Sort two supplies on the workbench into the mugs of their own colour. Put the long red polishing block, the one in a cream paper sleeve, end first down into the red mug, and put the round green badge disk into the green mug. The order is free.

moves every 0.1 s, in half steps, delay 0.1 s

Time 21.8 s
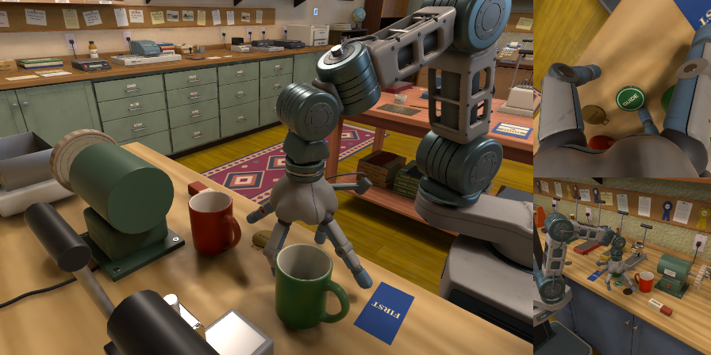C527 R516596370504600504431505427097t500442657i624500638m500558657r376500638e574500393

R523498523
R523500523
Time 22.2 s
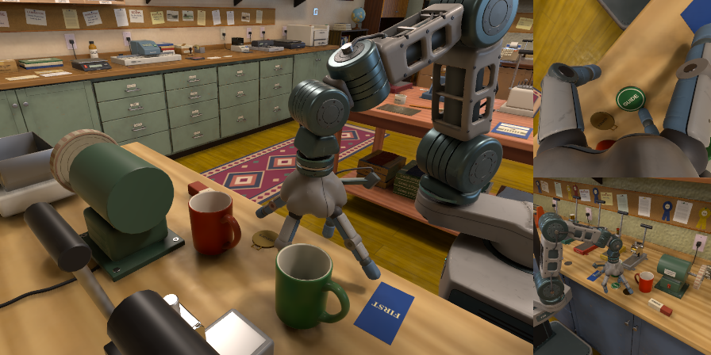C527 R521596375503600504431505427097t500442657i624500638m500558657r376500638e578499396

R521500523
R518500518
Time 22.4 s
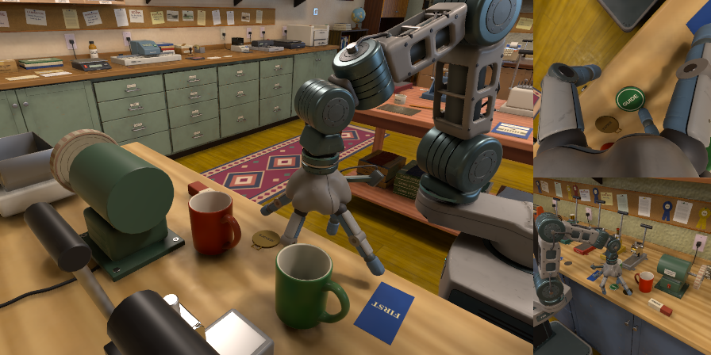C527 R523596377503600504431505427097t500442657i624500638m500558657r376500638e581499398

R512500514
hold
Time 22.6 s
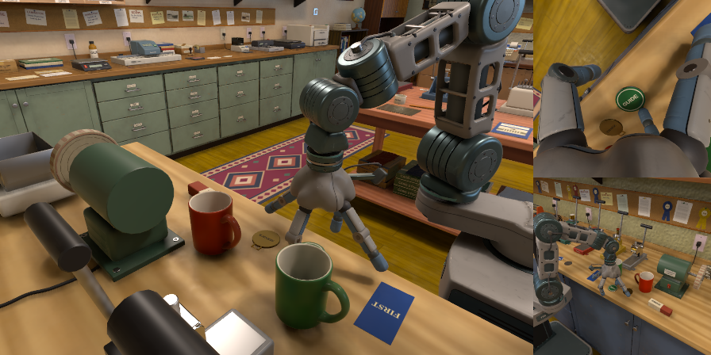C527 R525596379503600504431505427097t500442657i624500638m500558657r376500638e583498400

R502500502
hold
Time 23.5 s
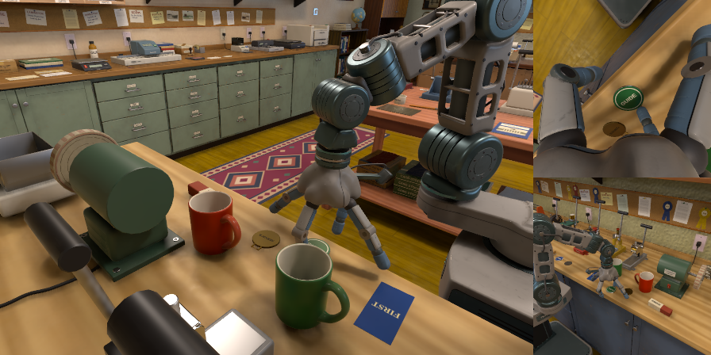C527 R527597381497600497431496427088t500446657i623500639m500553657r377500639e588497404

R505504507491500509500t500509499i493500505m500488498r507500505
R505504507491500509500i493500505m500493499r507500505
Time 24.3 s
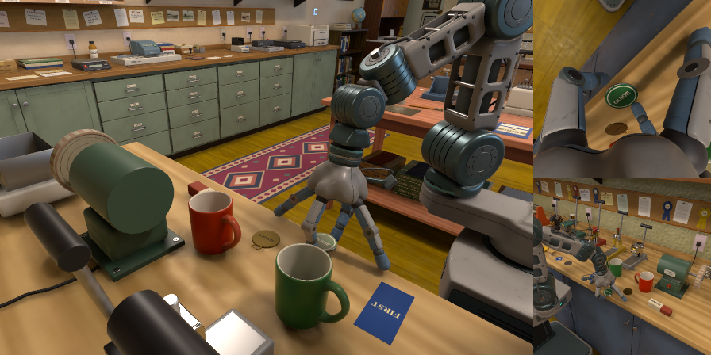C527 R528599383484597483433477429060t500459657i620500641m500538656r380500641e597497410

R503506506486500512500t500507499i493500506m500490498r507500506
R505506505486500512500t500503501i502500498m500499501r498500498
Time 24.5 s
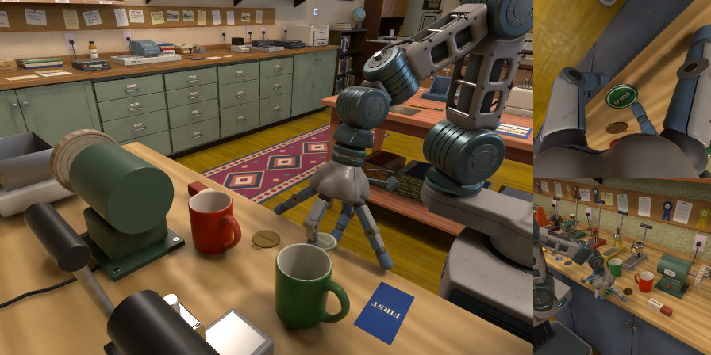C527 R529600383480596479434471430057t500460657i622500640m500537656r378500640e599497412

R505504507486500512500t500498501e519500523
R505504505486500514500t500501500i504500497m500498500r496500497
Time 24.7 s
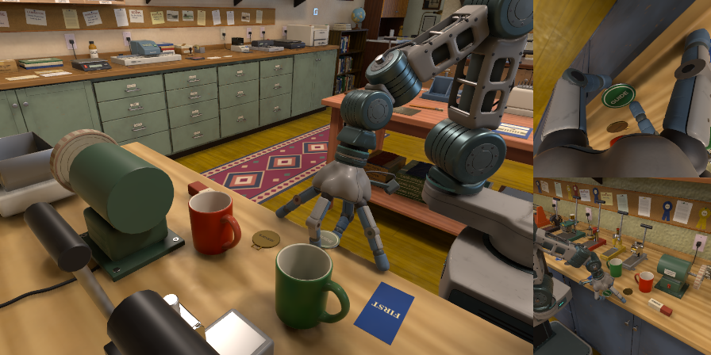C527 R529600384476594474436465432049t500464656i618500643m500532656r382500643e601497413

R505502505486500512500t500506498i494500505m500491497r506500505
R503500504489500509500t500502501i502500499m500502501r498500499
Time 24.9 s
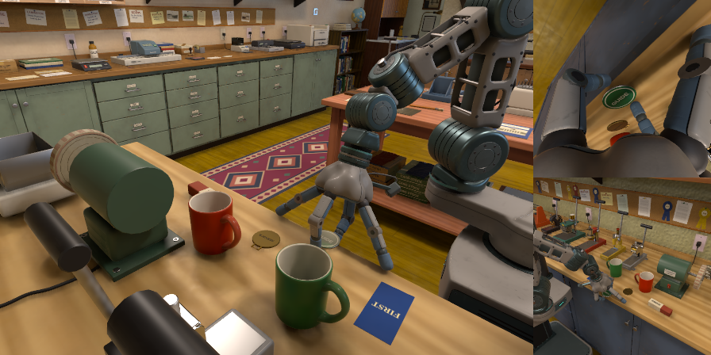C527 R529601384471591470438458434052t500463657i623500639m500534657r377500639e603497416

Rt500499501
R502500502498500502500e501500510
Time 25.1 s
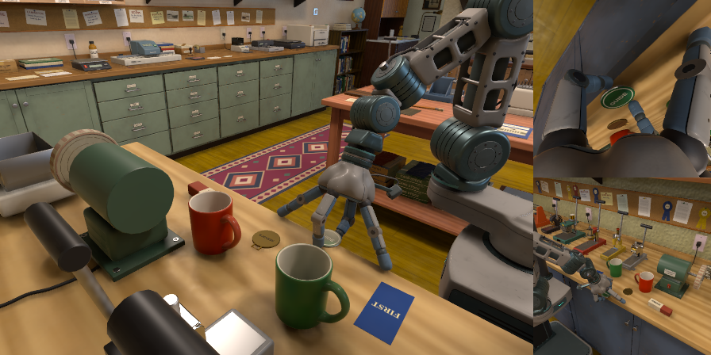C527 R530601384468588466439453436043t500467656i620500642m500529655r381500642e604497417

hold
Rm500500501
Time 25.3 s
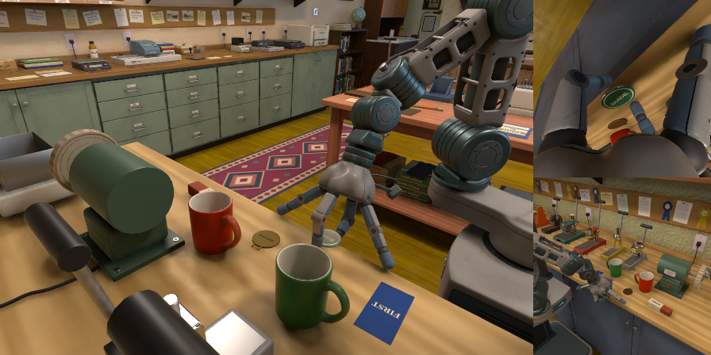C527 R530601384467588465440452436051t500464657i623500639m500535657r377500639e604497417

Rt500503499i499500500m500494498r501500500
Rt500503500i500500499m500498500r500500499
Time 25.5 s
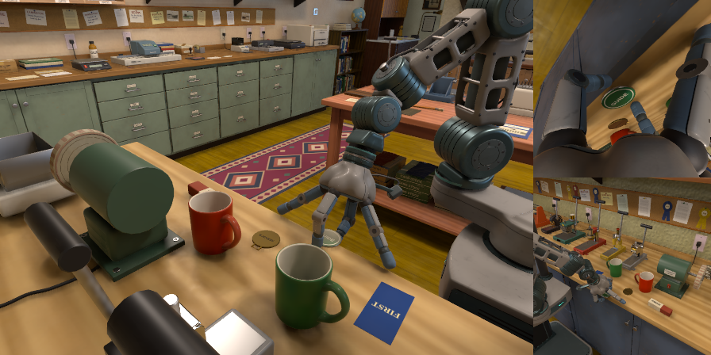C527 R530601385467588465440452436052t500464657i624500638m500536658r376500638e604497418

Rt500503499i499500500m500495498r501500500
R500498500t500503501i501500499m500498501r499500499
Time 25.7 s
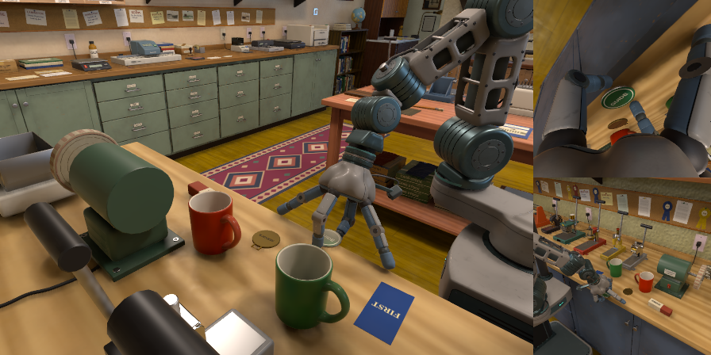C527 R530601385467588465440452436047t500466657i623500639m500532657r377500639e604497418

R502488502t500501500i501500500m500497500r499500500
R502474502t500504499i499500502m500493498r501500502
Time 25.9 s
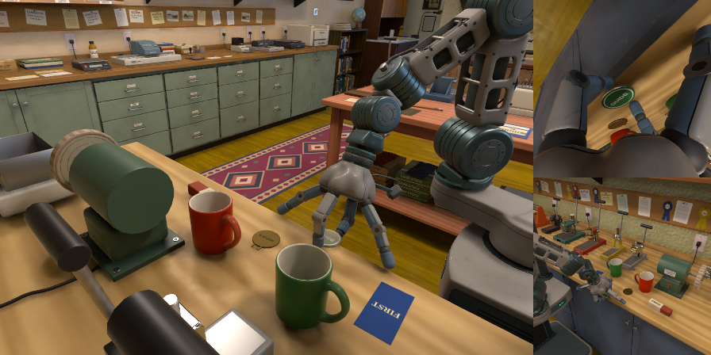C527 R530601385467588465440452436044t500468657i623500638m500531657r377500638e604497418

R502468502t500501500i500500501m500499500r500500501e525500511
R500468500t500503499i498500502m500496499r502500502e522500515
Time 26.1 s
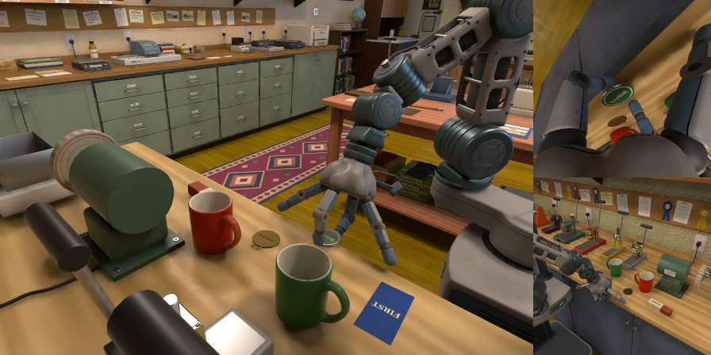C527 R530598385467588465440452436041t500469657i624500638m500529657r376500638e607497418

R500472500t500502501i501500499m500499501r499500499
R499478496t500503501m500498501
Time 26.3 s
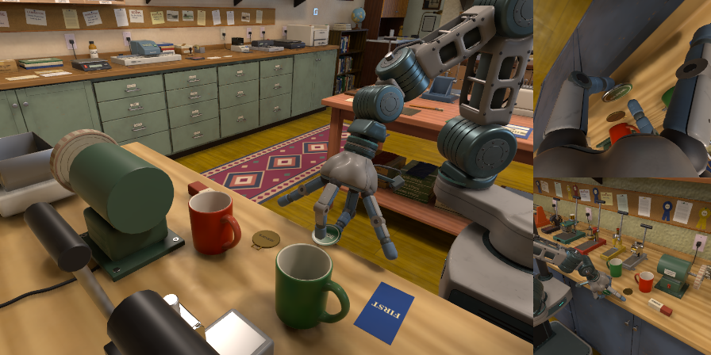C527 R530595385467588465440452436038t500470657i623500639m500527656r377500639e609497420

R495484495t500503501m500498501
R495486495t500505500m500497501
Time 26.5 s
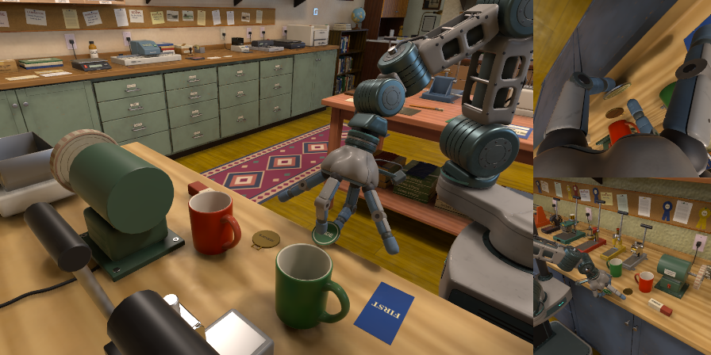C527 R530592385467588465440452436035t500472657i623500639m500526657r377500639e610497420

R497488496t500505500m500496500
R497492496t500505500m500495500
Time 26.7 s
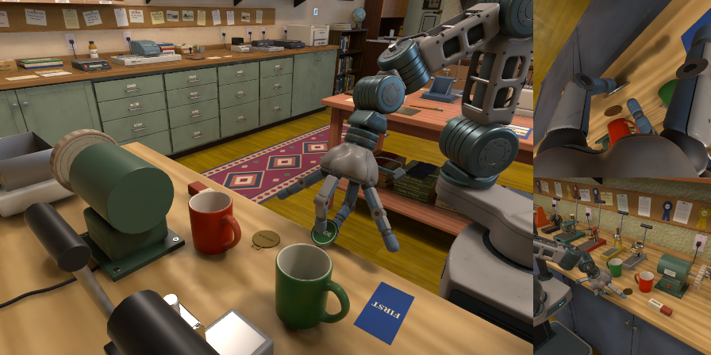C527 R530591384467588465439452436032t500474658i624500638m500525657r376500638e611497420

R500496500t500505500m500495500
R501500504t500505500m500495500
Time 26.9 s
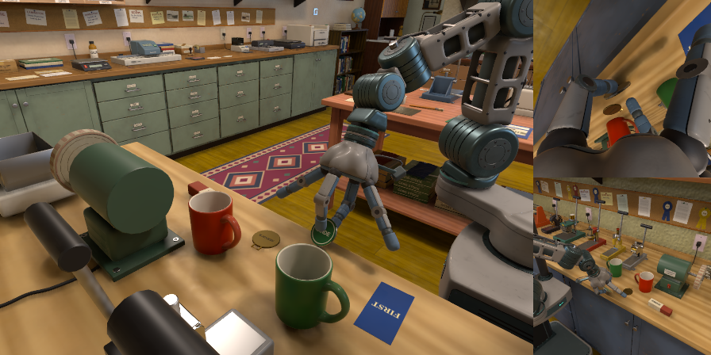C527 R529590384467588465440452436026t500477658i624500638m500522657r376500638e611497420

R503502504t500505500m500495500
Rt500505500m500495500
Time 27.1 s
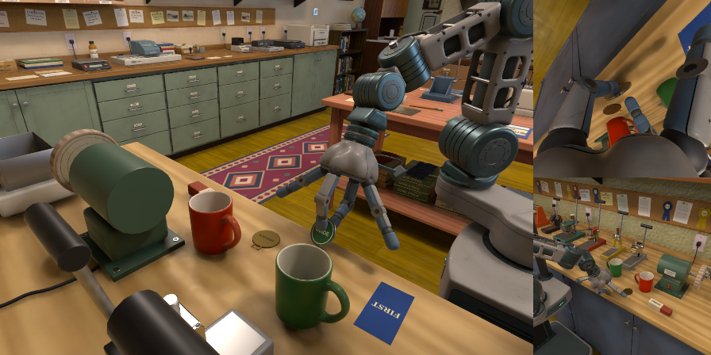C527 R529590384467588465440452436020t500481658i624500638m500519657r376500638e611497420

Rt500505500m500495500
Rt500505500m500495500
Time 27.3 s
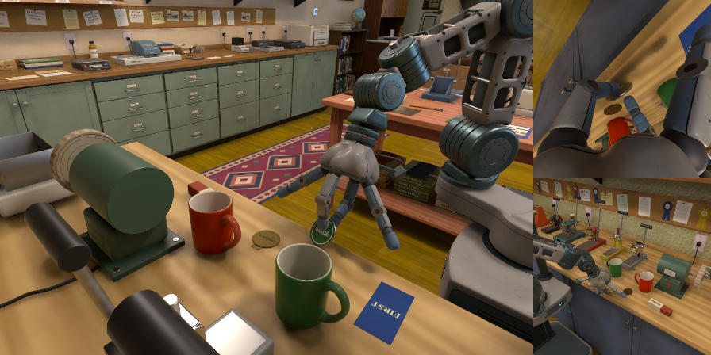C527 R530590384467588465440452436014t500484658i624500638m500516657r376500638e611497420

Rt500505500m500495500
Rt500505500m500495500
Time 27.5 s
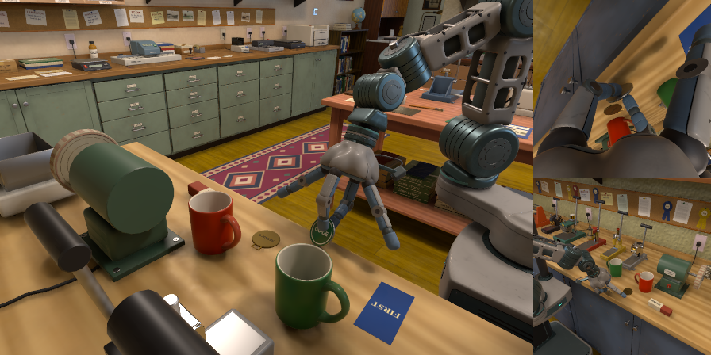C527 R530590384467588465440452436008t500487658i624500638m500514657r376500638e611497420

Rt500506500m500495500
Rt500502500m500499500
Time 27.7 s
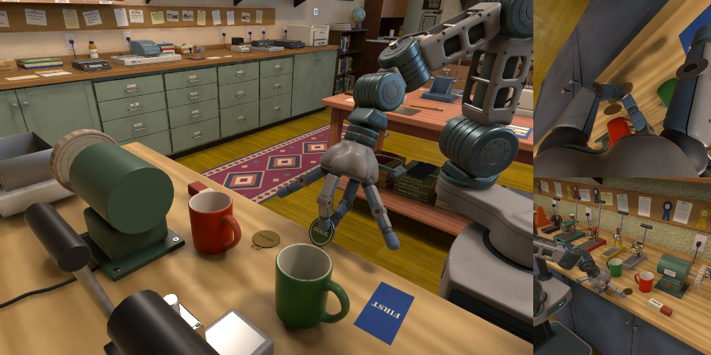C527 R530590384467588465440452436002t500489658i624500638m500511658r376500638e611497420

Rt500503498i499500500m500494497r501500500
R500492498502500498500t500506495i497500503m500489493r503500503
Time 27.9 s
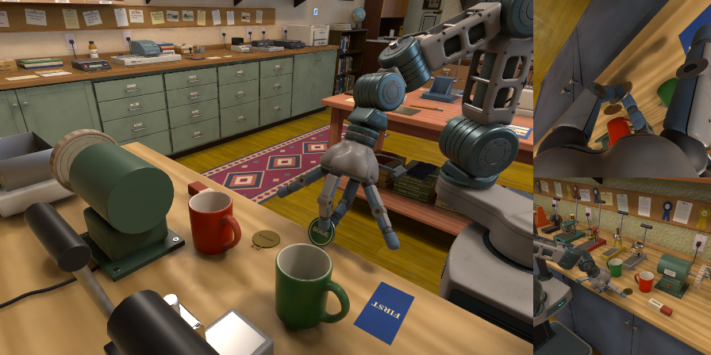C527 R530590384467588465440452436001t500491659i624500638m500511659r376500638e611497420

R499480496505500495500t500508495i493500506m500486492r507500506
R495460489511500489500m500488493
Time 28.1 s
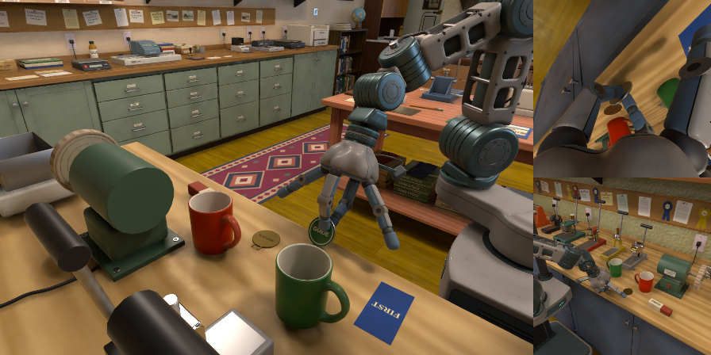C527 R530590384468588466439453436000t500491658i623500639m500510658r377500639e611497420

R492444487518500484500i493500505m500488493r507500505
R490434481523500479500i493500505r507500505
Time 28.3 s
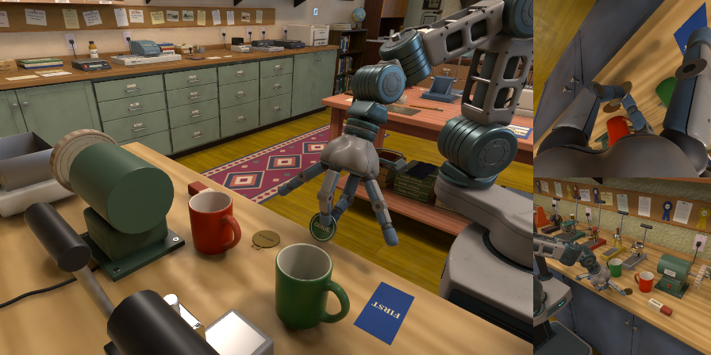C527 R529586384471590469438457434000t500491657i619500643m500509657r381500643e611497419

R489432476527500475500i493500505r507500505
R486436468528500473500i493500505r507500505
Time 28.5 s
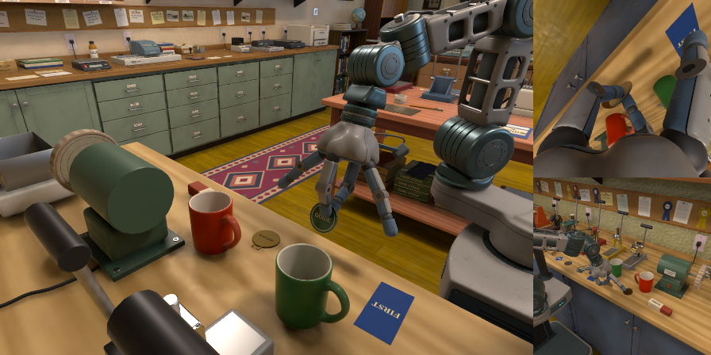C527 R529579382477594476435467431000t500491657i615500646m500509657r385500646e609497418

R483440459528500473500i493500505r507500505
R479444445525500477500i493500504r507500504
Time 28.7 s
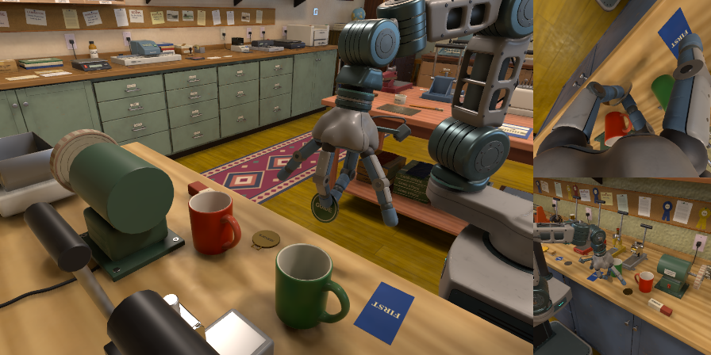C527 R528572379486598485433480429000t500491657i611500649m500509657r389500649e603497415

R471450426520500482500i493500504r507500504
R467462409513500490500
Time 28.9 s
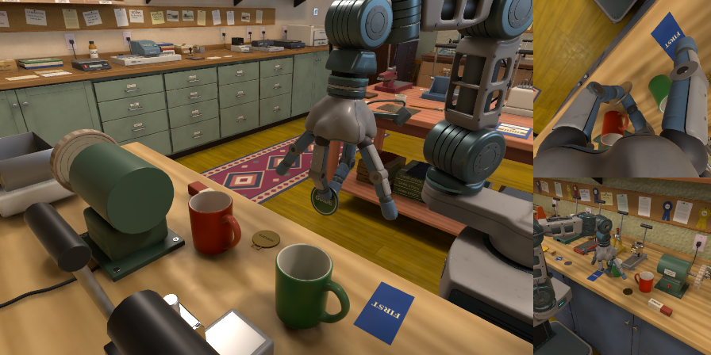C527 R526566374495600494432492427000t500491657i607500651m500509657r393500651e594497409

R464478401507500495500i495500503r505500503
R465492399
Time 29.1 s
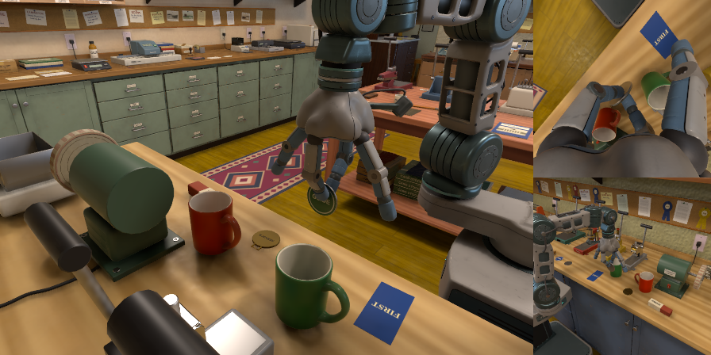C527 R522562366499600499431499427000t500491657i603500653m500509657r397500653e586498402

R462500400
R469504415
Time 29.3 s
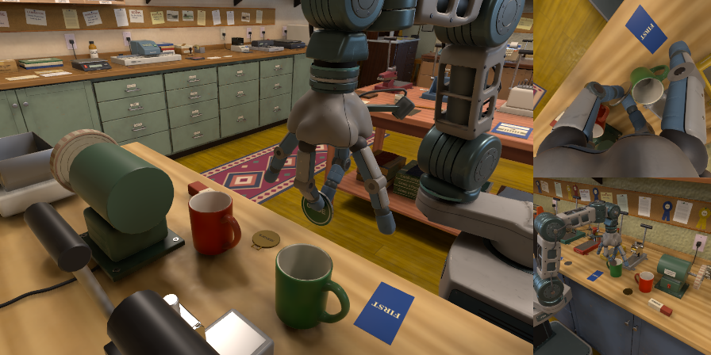C527 R519561355500600500431500427000t500491657i600500655m500509657r399500655e579499394

R479502441
R490500468
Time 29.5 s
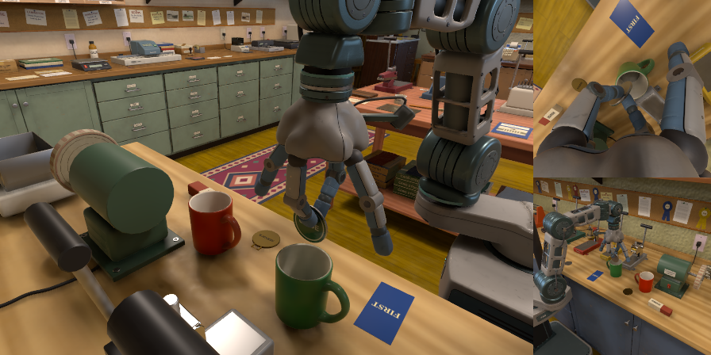C527 R515561346501600500431501427000t500491657i600500655m500509657r400500655e574501387

R496500487
hold
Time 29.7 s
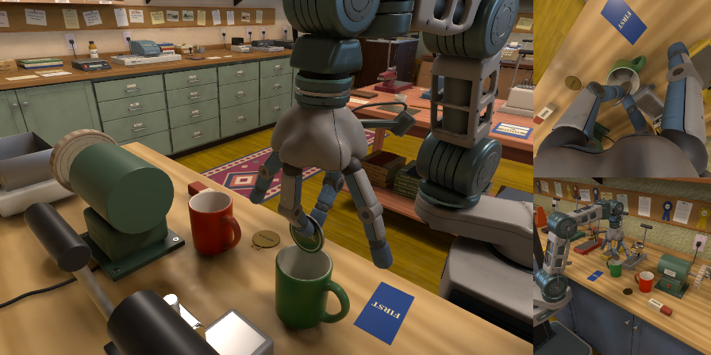C527 R514561342500600500431501427000t500491657i600500655m500509657r400500655e572502384

hold
hold
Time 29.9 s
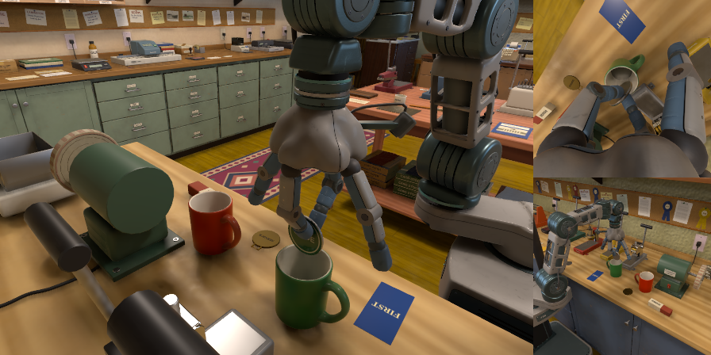C527 R513561341500600500431500427000t500491657i600500655m500509657r400500655e571502384

R500512502
R500524502
R500540500
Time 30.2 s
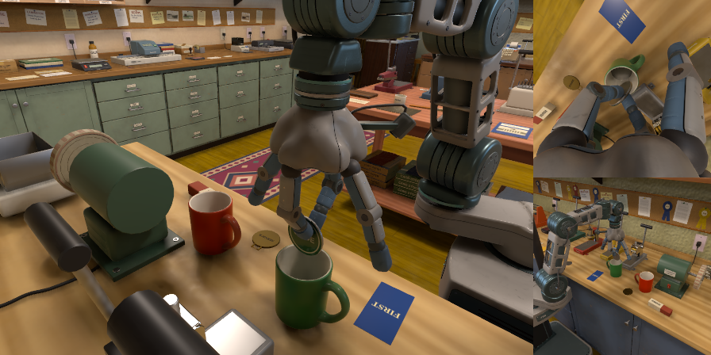C527 R513562342500600500431500427000t500491657i600500655m500509657r400500655e571502384

R500550500
R500554500
